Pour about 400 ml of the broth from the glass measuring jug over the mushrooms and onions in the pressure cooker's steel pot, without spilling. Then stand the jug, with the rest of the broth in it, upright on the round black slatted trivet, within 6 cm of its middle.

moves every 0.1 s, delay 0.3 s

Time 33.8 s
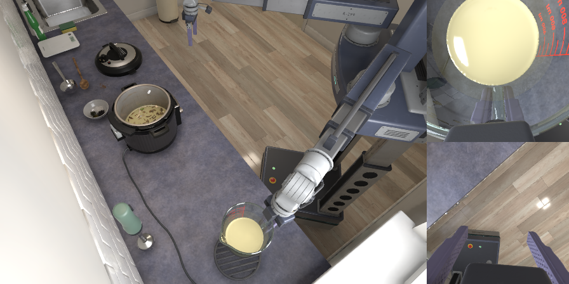C557 R474720541500600500520500598080e499657536 L540719309482598491456500590014e568657335

R501529501e500524500 L501524501e501524500
R501530501e500524500 L500526501e500524500
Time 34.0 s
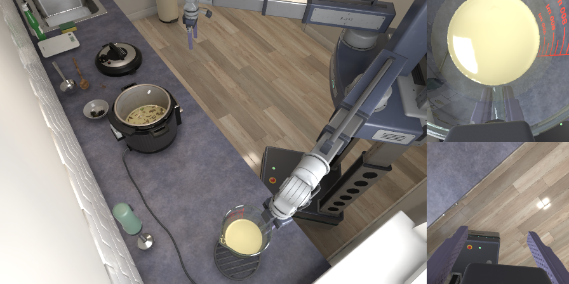C557 R474725541500600500520500598080e499662536 L540724309482598491456500590014e567662334

R501530501e500524500 L500526501e500524500
R501530501e500524500 L501526502e500524500
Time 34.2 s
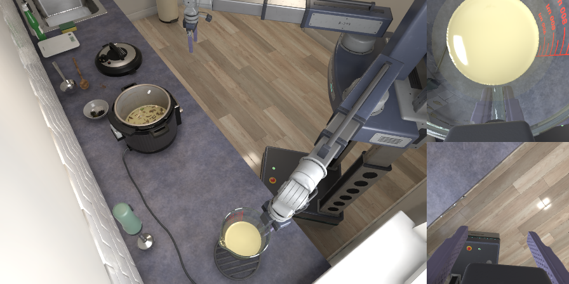C557 R474730541500600500520500598080e499667536 L540729309482598491456500590014e567667334

R501530502e500524500 L501525502e501524500
R501530502e500524500 L501525501e501524500
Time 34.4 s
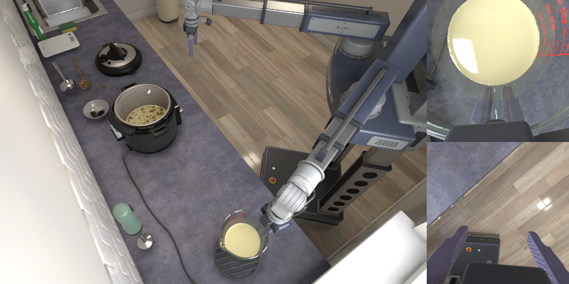C557 R474735541500600500520500598080e499672536 L540734309482598491456500590014e567672334

R501530502e500524500 L501525501e501524500
R501530501e500524500 L501526501e500524500
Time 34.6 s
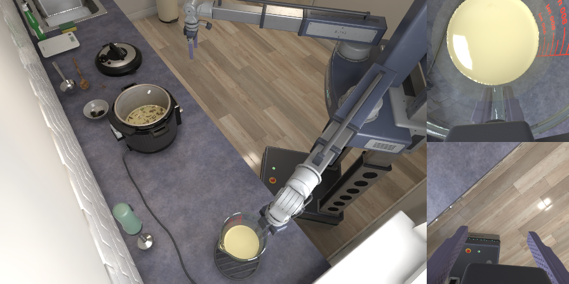C557 R474740541500600500520500598080e499677536 L540739309483598491456500590014e567677334

R501529501e500524500 L501525501e501524500
R501529501e500524500 L500525501e500524500
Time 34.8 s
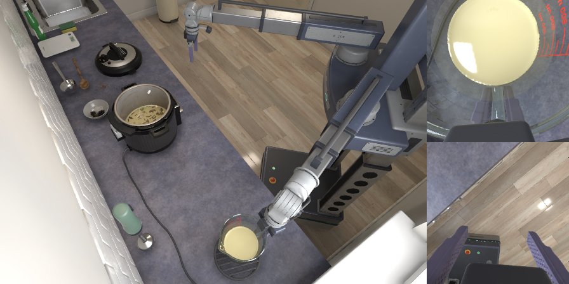C557 R474745541500600500520500598080e499682536 L540744309482598491456500590014e567682334

R501530501e500524500 L501526501e500524500
R501530501e500524500 L501526501e500524500
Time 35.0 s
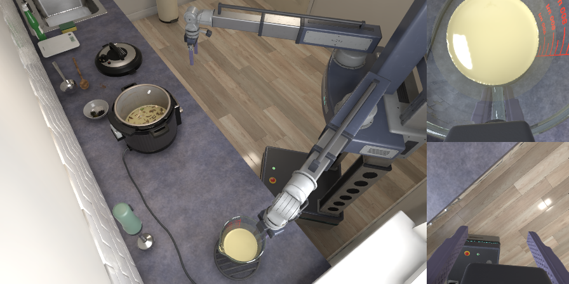C557 R474750541500600500520500598080e499687536 L540749309482598491456500590014e567687335

R501529501e500524500 L501525501e501524500
R501529501e500524500 L500524501e501524500
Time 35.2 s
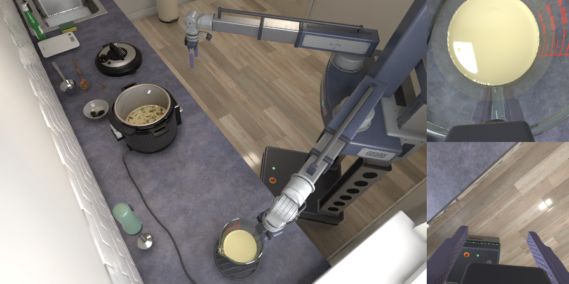C557 R474755541500600500520500598080e499692536 L540754309482598491456500590014e567692334

R501527501e500524500 L500522501e502524501
R501523501e500524500 L501518501e503524501
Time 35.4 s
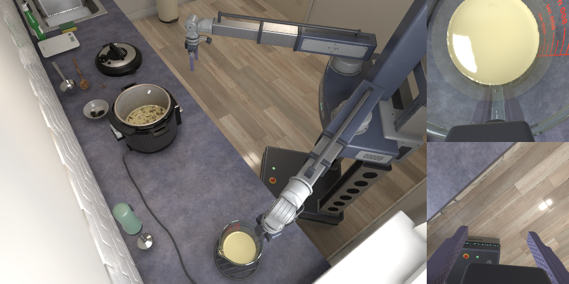C557 R474760541500600500520500598080e499697536 L540759309482598491456500590014e567697334

R501517501e500518500 L501513501e503518501
R501509501e500510500 L501505501e500510500
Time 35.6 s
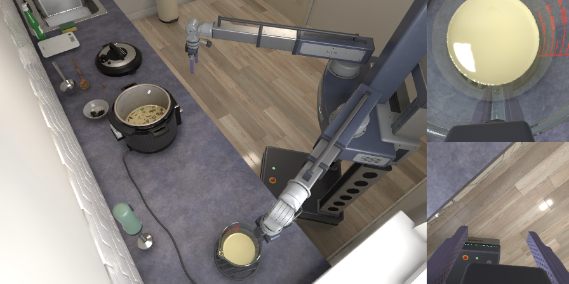C557 R474765541500600500520500598080e499702536 L540764309482598491456500590014e567702334

Re500504500 Le499504499
hold
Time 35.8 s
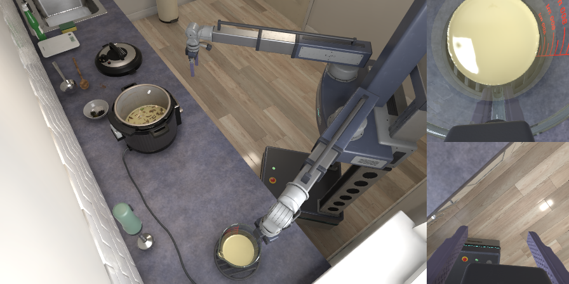C557 R474770541500600500520500598080e499707536 L540769309482598491456500590014e568707335

hold
L500500501500500500529
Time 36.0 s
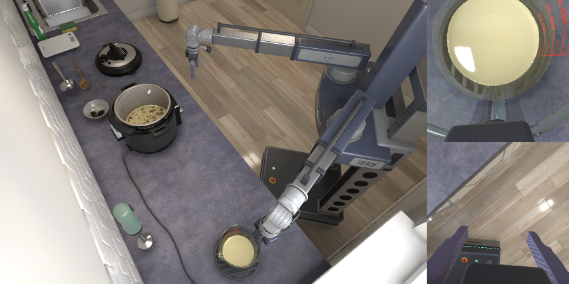C557 R474772541500600500520500598080e499709536 L540771309481598491456500590014e568709335

hold
hold
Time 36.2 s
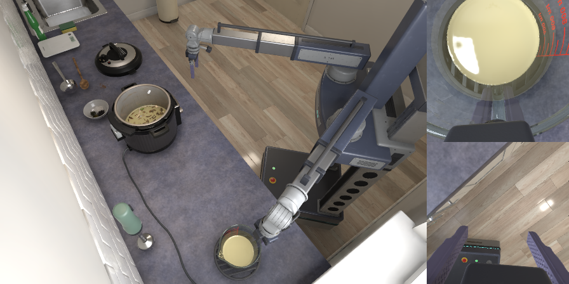C557 R474772541500600500520500598080e499709536 L540771309482598491456500590014e568709335

hold
hold
